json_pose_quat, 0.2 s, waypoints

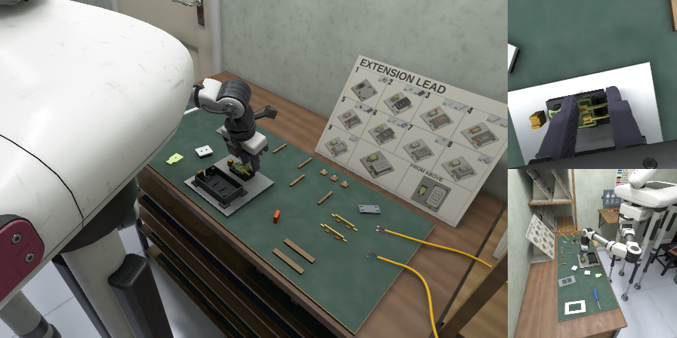R 632 -99 62, 25 -9 -96, -38 -93 -2, 28. Base. Camera -12 -348 636, 71 26 -65, 37 -93 2
{"arm": {"position": [0.632, -0.099, 0.062], "rotation": [0.018, 0.972, -0.193, 0.134], "gripper": 0.028}, "base": [0.000, 0.000, 0.000]}

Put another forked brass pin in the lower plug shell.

{"arm": {"position": [0.632, -0.099, 0.058], "gripper": 0.000}}
